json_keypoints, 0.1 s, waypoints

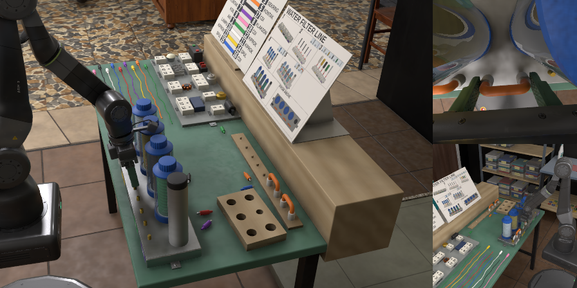R 386 15 65, 14 1 -99, 8 -100 0, 72. Base. Camera 330 -1165 957, 21 80 -56, 97 -23 2
{"arm": {"points": [369.4, 14.2, 183.7, 382.5, 61.0, 64.8, 389.7, -30.6, 65.0]}, "base": [0.0, 0.0, 0.000]}

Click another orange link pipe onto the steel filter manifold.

{"arm": {"points": [369.2, 14.8, 172.7, 383.8, 56.4, 53.8, 389.8, -25.3, 54.2]}, "base": [0.5, 0.4, 0.000]}
